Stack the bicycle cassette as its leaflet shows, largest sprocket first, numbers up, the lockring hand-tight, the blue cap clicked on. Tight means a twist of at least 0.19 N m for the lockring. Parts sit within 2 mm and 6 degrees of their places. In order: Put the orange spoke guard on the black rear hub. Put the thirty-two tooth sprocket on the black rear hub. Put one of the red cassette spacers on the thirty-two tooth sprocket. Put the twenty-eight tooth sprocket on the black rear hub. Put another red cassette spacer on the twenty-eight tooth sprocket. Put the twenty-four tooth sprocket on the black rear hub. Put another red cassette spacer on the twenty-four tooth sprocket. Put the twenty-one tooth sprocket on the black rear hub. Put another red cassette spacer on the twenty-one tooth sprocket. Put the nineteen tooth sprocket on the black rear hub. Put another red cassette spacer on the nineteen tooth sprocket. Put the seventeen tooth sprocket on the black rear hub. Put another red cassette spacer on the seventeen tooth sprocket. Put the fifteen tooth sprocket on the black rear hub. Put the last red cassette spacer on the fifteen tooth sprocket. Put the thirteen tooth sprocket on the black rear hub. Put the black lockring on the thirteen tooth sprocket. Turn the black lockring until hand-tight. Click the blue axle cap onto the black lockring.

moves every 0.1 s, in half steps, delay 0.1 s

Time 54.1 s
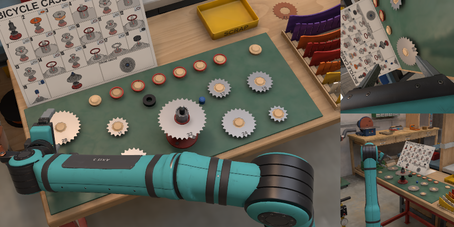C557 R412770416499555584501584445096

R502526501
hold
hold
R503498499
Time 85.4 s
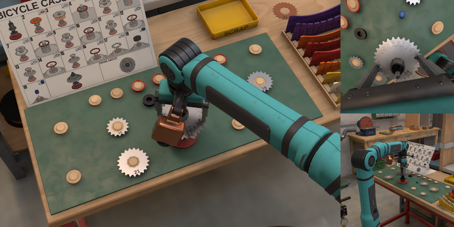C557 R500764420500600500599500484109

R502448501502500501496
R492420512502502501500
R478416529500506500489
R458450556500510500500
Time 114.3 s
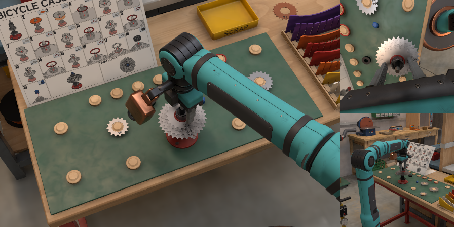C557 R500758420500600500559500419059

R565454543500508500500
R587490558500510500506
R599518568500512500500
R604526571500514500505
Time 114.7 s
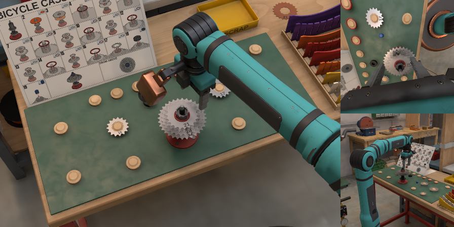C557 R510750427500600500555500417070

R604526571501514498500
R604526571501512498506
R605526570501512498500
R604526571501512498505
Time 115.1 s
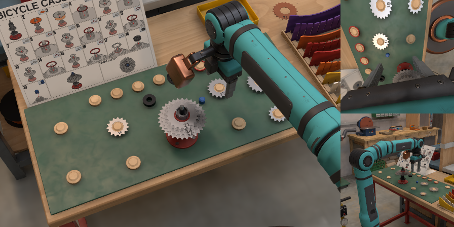C557 R530755442499600499548500412081

R605526573501514498500
R604530571502514497506
R598542565502514497500
R587556560501512498500
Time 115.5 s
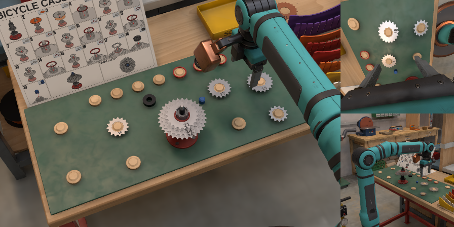C557 R546760454499600499541500409092

R567574547501508498500
R547584531
R526580515
R513566506
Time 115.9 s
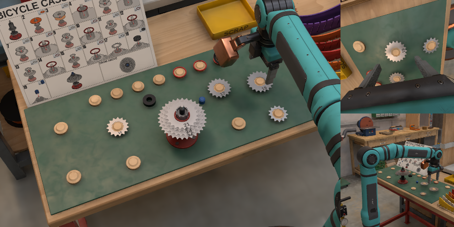C557 R559772463499600499536500407092

R503548502
R500532500
R499514497
R499504497
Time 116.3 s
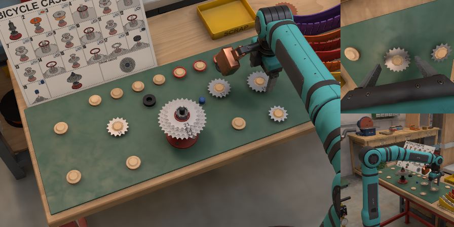C557 R561782464500600500536500407092

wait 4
R499498497
hold
hold
R498508499
R498518499
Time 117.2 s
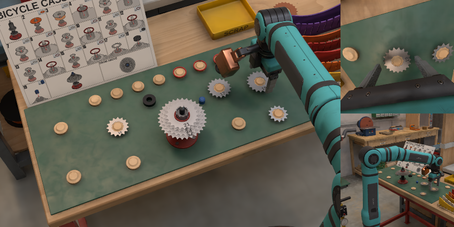C557 R561783464500600500536500407092

R499520497
R501514498
hold
hold
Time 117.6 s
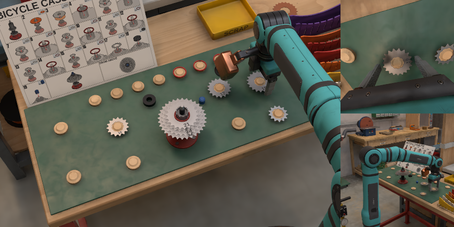C557 R561787464500600500536500407092

hold
R499498497500500500460
R499498497500500500460
R499498497500500500460
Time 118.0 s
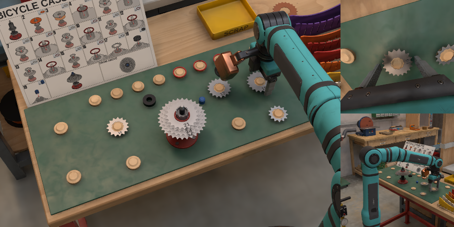C557 R561787464500600500536500407075

R501498498500500500490
R501498498500500500490
R501498498500500500490
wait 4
R498480499
R498460499
R499430497
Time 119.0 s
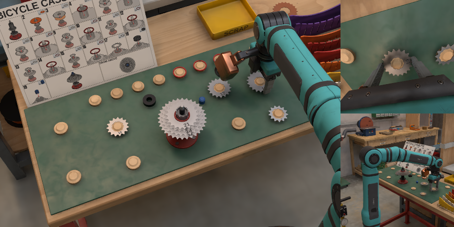C557 R561786464500600500536500407075

R499410497
R493392493
R483386486
R466386472
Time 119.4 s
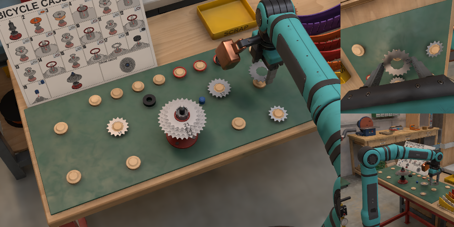C557 R560772464500600500536500407075

R451394462
R432412450
R419432441
R408454432
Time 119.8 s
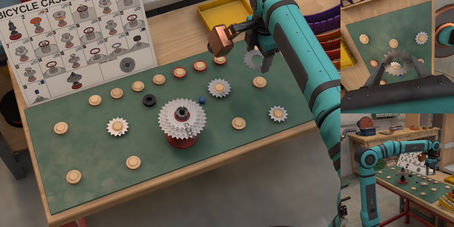C557 R550751457501600500536500407075

R403470429
R400484426501500503500
R398492425
R398494425
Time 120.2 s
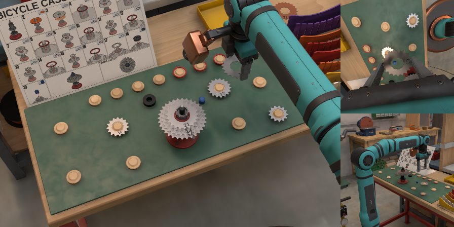C557 R535746446501600500536500407075

R398496425
R398496425
R400496426
R407500431
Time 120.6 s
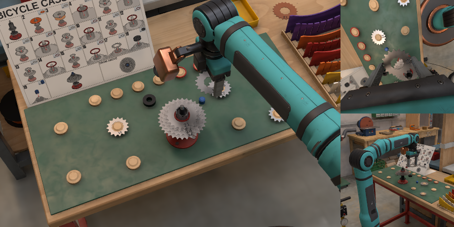C557 R514745430500600501536501407075

R417508437
R441526456
R467544473
R488556489
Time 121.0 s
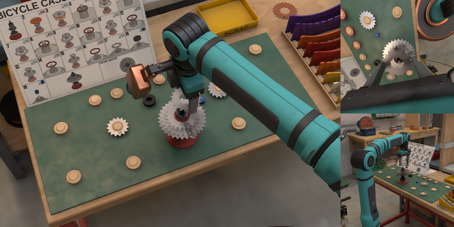C557 R501747421500600501536501407075

R498554496
R501536498
R501514498
hold
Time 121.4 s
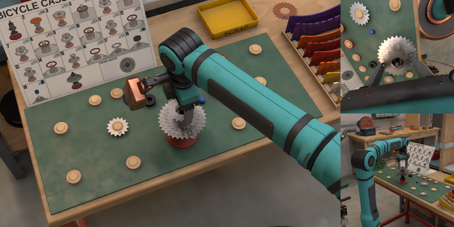C557 R500757420500600500536500407075

hold
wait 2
R503502499
R503504499
R503506499
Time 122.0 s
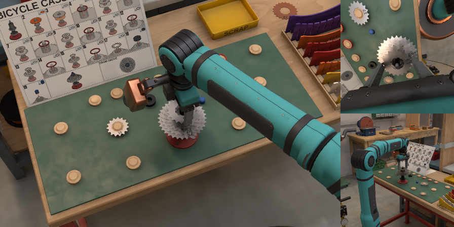C557 R500757420500600500536500407075

R501504498
R501502498
R501502498
R502504497
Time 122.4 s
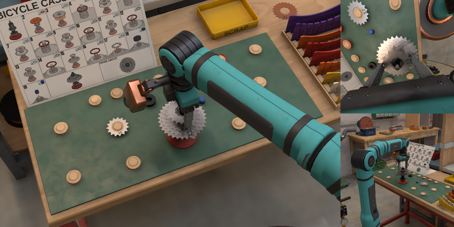C557 R500758420500600500536500407075

R501508498
R501510498
R501510498
R501510498
